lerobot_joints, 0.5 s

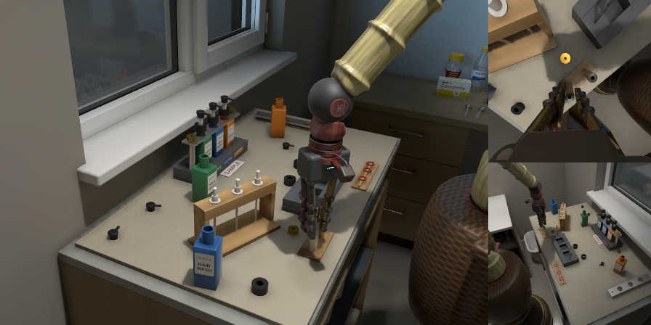R joints -61 6 27 109 -1 39 80, 257 412 86, 0 -1 -100, -30 -95 1, 23. Torso joints 165. Base. Camera -242 1075 655, 66 -59 -47, -66 -75 3
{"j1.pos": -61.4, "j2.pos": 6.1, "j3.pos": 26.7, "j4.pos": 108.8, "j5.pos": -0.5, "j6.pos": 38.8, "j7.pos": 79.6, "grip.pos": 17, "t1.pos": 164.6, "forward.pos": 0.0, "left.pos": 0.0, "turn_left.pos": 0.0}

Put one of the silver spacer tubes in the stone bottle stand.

{"j1.pos": -61.3, "j2.pos": 5.3, "j3.pos": 26.0, "j4.pos": 108.8, "j5.pos": -0.5, "j6.pos": 40.4, "j7.pos": 79.5, "grip.pos": 7, "t1.pos": 164.6, "forward.pos": 0.0, "left.pos": 0.0, "turn_left.pos": 0.0}
